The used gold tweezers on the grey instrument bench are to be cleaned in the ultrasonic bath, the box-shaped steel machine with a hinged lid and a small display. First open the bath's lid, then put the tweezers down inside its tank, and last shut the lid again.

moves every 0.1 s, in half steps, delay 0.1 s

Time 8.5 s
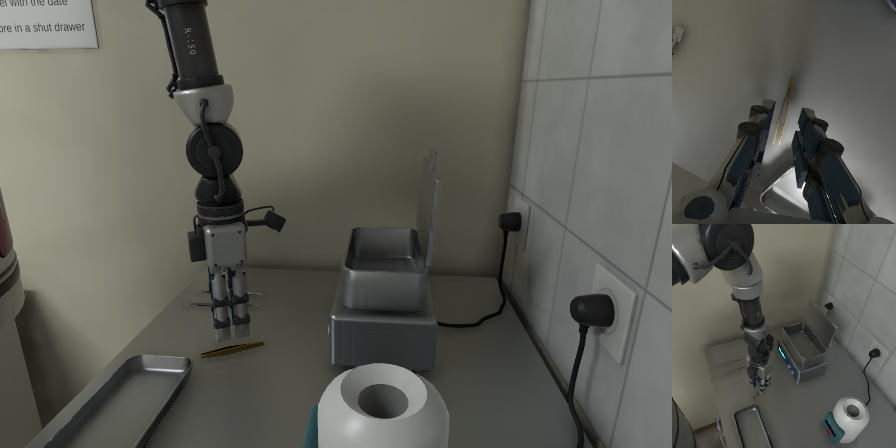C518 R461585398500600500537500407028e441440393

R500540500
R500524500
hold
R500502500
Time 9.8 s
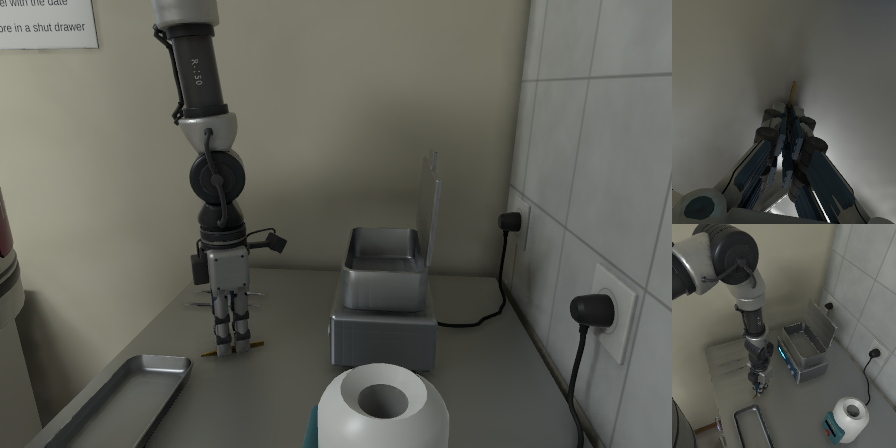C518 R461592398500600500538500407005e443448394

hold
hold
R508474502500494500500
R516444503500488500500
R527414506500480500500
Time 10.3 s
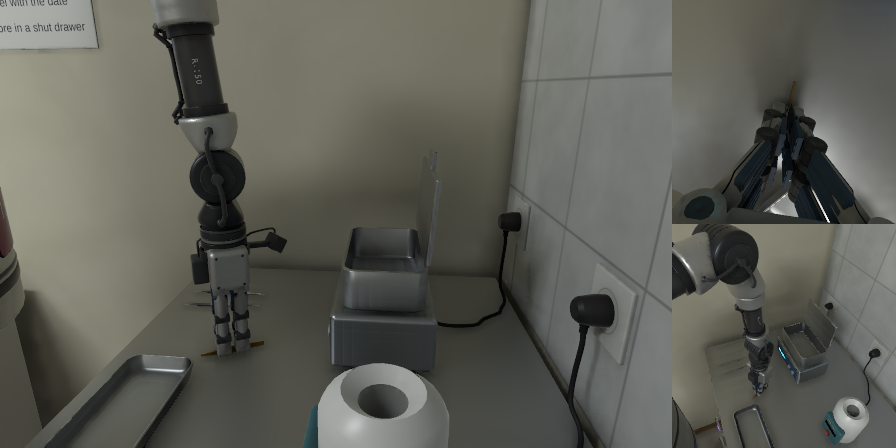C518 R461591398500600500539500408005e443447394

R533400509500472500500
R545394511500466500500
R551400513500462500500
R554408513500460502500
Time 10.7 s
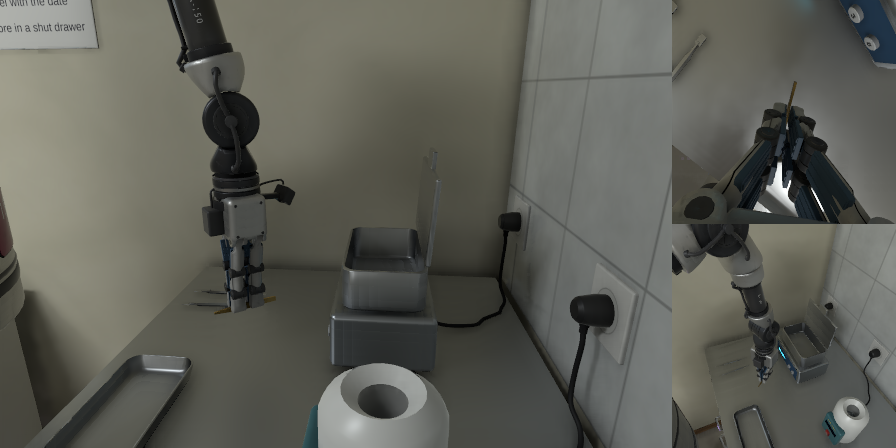C518 R468572400500600500555500416005e438431393

R556414514500458502500
R558422514500458500500
R562430517500458498500
R570440519498458498500
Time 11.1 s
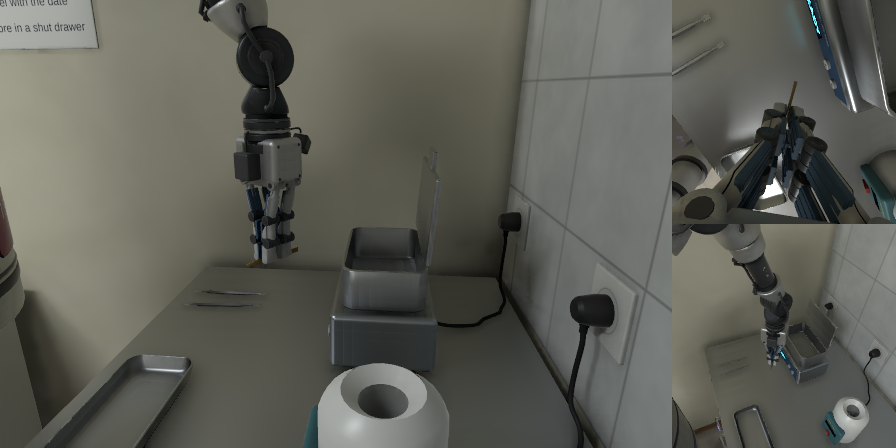C518 R479554402500600500576500435005e433422392

R578454520499460496500
R586474520497460493500
R594490521498460491500
R603504525498460491500
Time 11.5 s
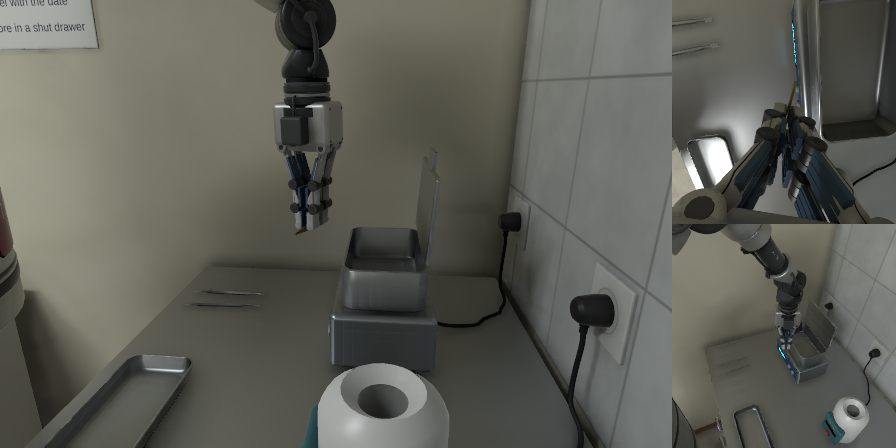C518 R494544406502600499591498460005e434424392

R605514526498462489500
R587516522498470489500
R564512515498478491500
R533504509499488494500
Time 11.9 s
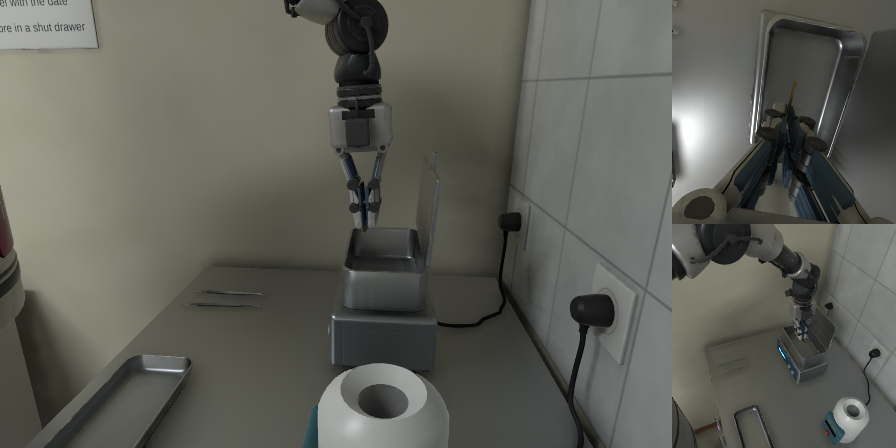C518 R514546411508600499599492485005e441439395

R512502502
hold
hold
R502520498
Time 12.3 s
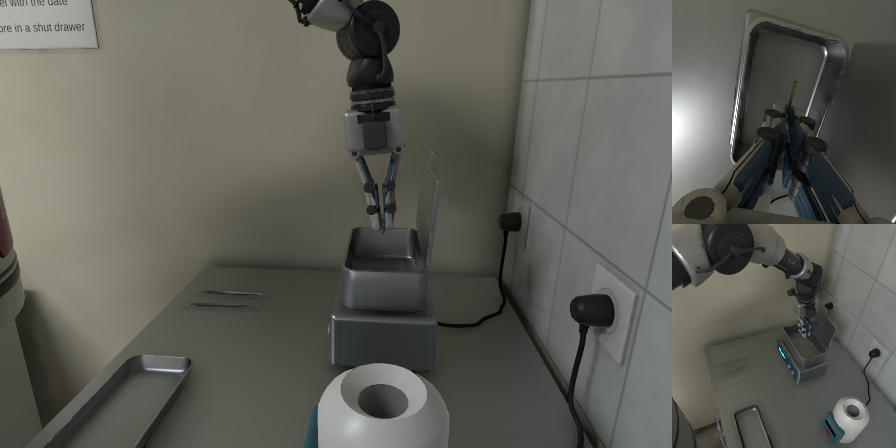C518 R518547412511599499599489490005e442443395

R504542499
R506566499
R508572500
R506568499
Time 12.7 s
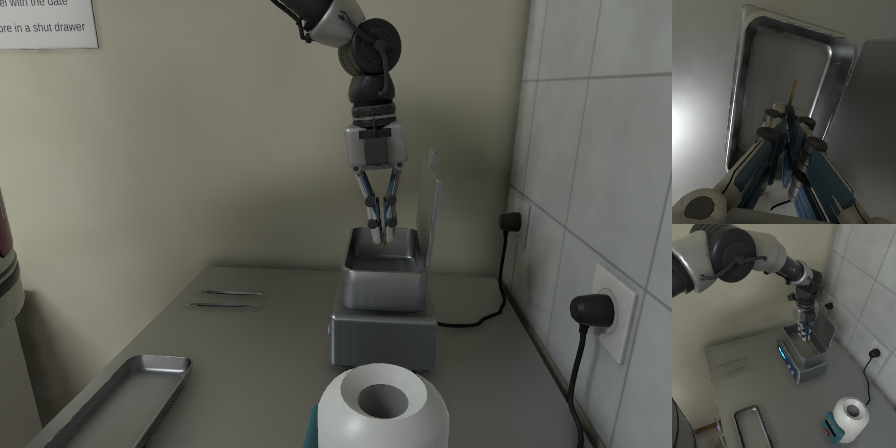C518 R519554412510599499599490490005e443449395

R506556499
R504542499
R502532500
R504518501
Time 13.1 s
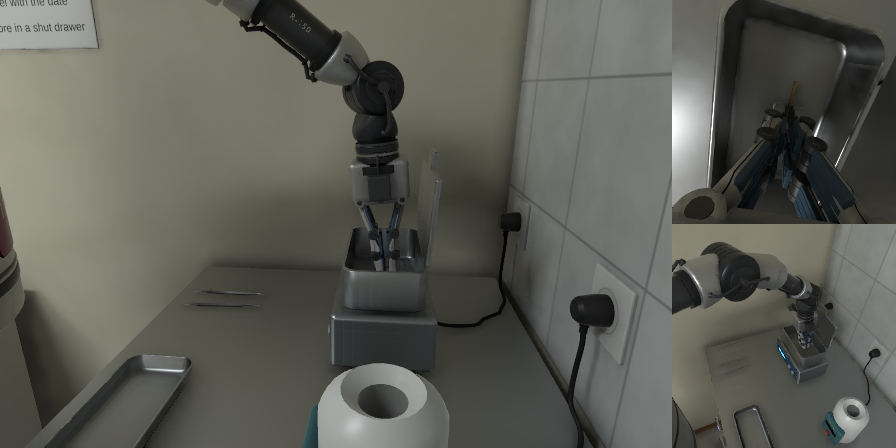C518 R520566412510599499599490490005e445460395

R502510500500500500513
R502504500
hold
hold
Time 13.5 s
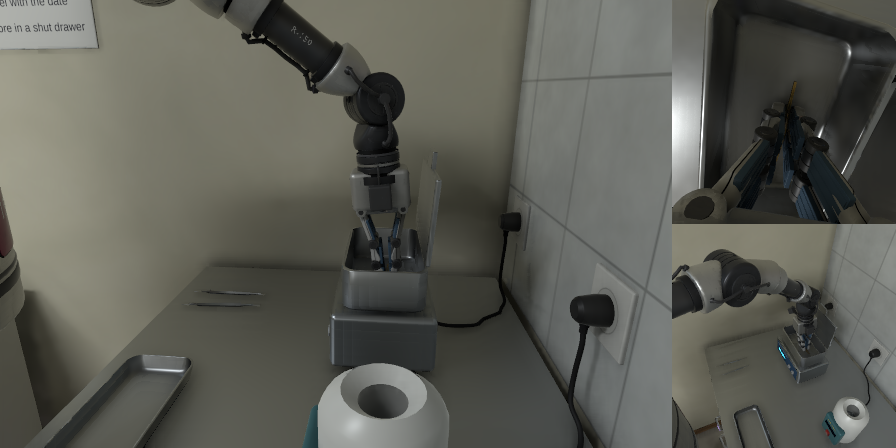C518 R521568412511599499599489490010e445463395

hold
hold
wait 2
R496476499
R494450501
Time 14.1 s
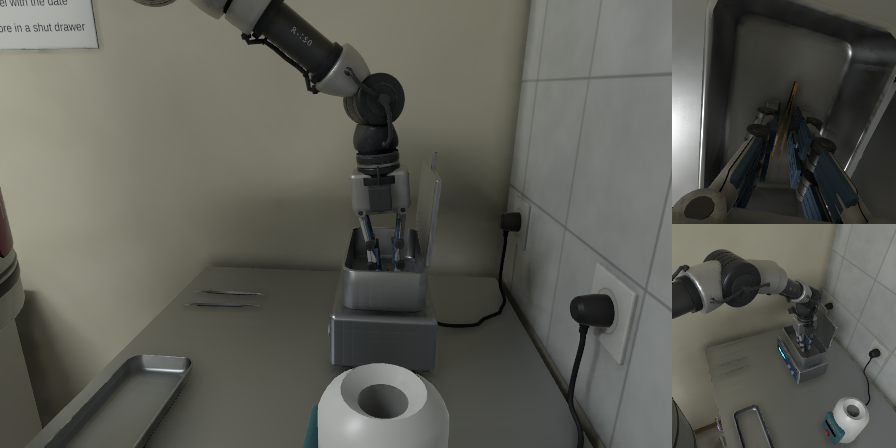C518 R521569412511599499599489490018e445463395

R494420501
R489406502500500498523
R492400500498500489500
R492402500496500479500
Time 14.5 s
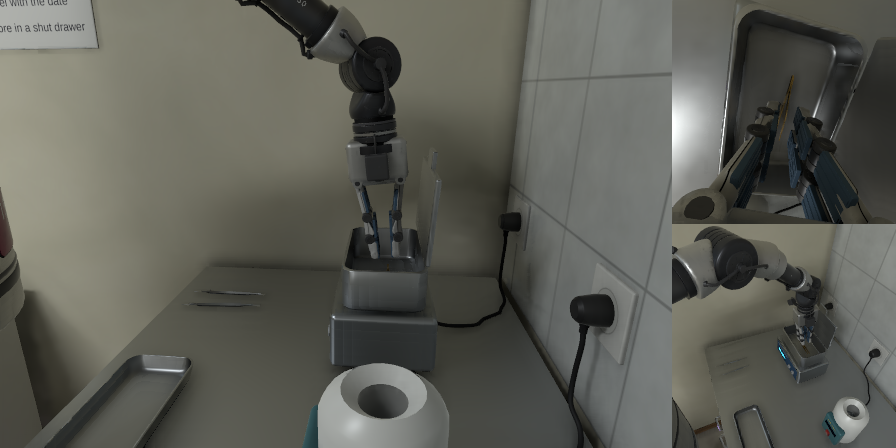C518 R519555412512599499599488490018e443449395

R492414500496500471500
R494426501497500467500
R496434501497500465500
R498436500495500464500
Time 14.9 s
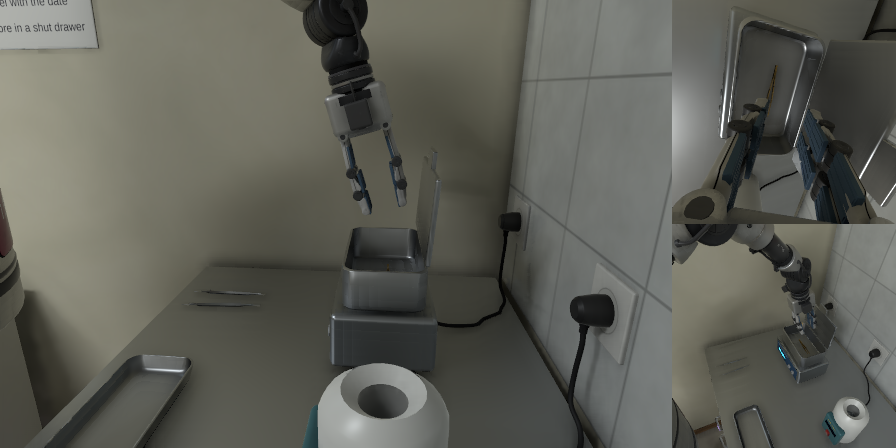C518 R518537412530595497595469490041e435427396

R496440499496500469500
R496446501495500473500
R502452500497500473500
R512458500497500473500
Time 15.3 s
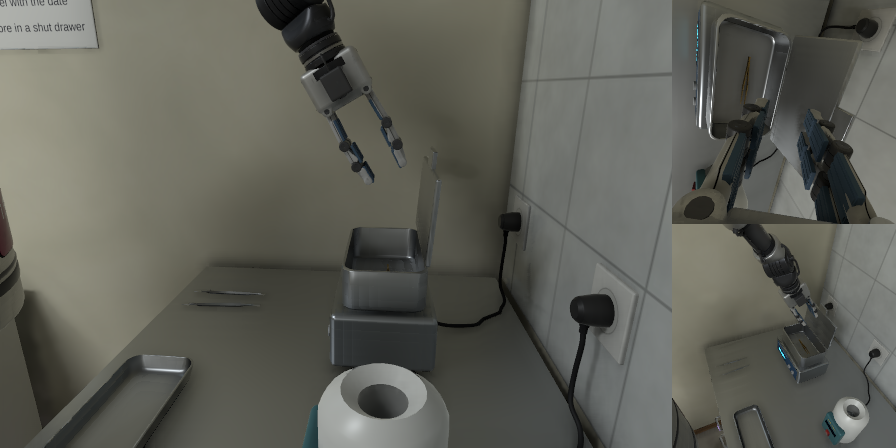C518 R517525412551586495585449492041e427414396

R521462498497500473500
R531470498497500475500
R539482498498500479500
R531492498499500487500
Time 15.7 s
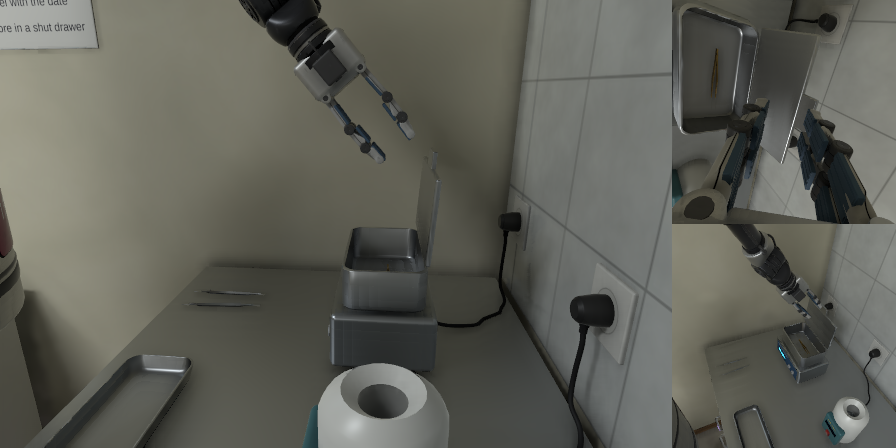C518 R520517412566575494574434493041e424411397

R516496499
hold
hold
hold
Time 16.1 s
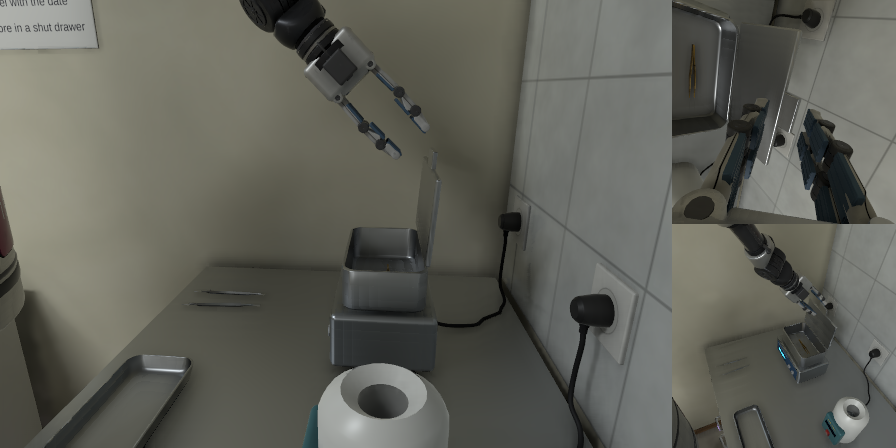C518 R525516412570571493571430493041e425412397

R513512499
R523524497
R532534494
R533534497
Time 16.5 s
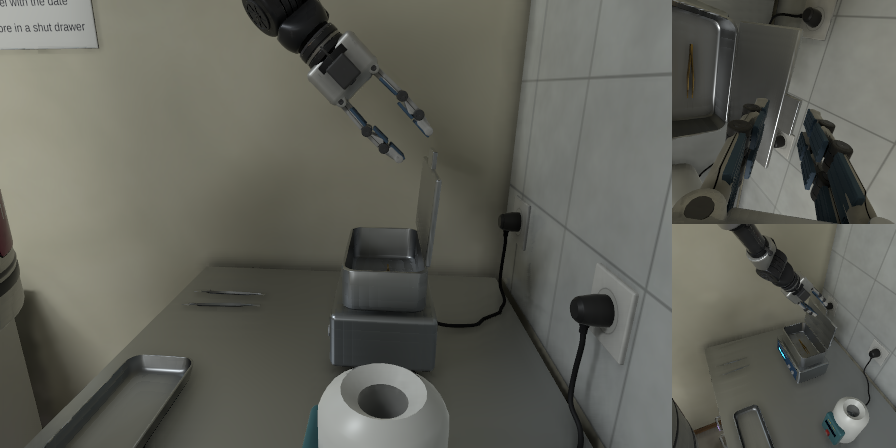C518 R527518411570571493571430493041e427415397

R531530498
R521522498
R492510500500500498500
R460502504501500496485
